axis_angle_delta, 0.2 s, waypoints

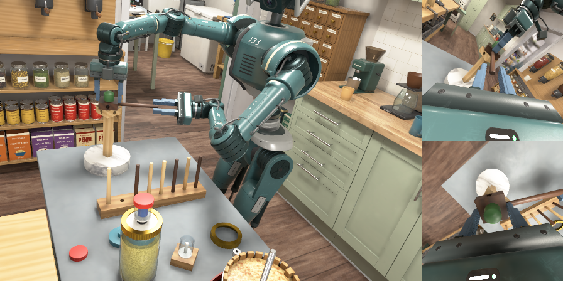R 582 13 1064, -1 0 -100, -99 16 1, 59. L 424 32 1046, 99 -13 -1, -10 -86 50, 27. Base. Camera 637 1122 1518, -33 -82 -46, -94 29 16

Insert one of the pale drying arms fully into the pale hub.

right position: 0.0 0.0 0.2; rotation: -0.08 0.33 -0.94 1.1; gripper: 4.9
left position: -1.9 0.6 1.0; rotation: 0.01 -0.53 -0.85 0.5
base: 0.0 0.0 0.0
